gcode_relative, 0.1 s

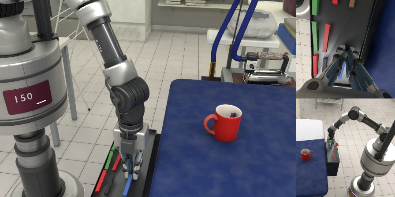R 532 161 877, -3 4 -100, 75 66 0, 10. Camera 1045 -168 1471, -69 51 -51, 59 81 1

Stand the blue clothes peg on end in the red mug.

G91 G1 X0.0 Y0.1 Z3.9 A0.0 B0.0 C0.0 S0.2
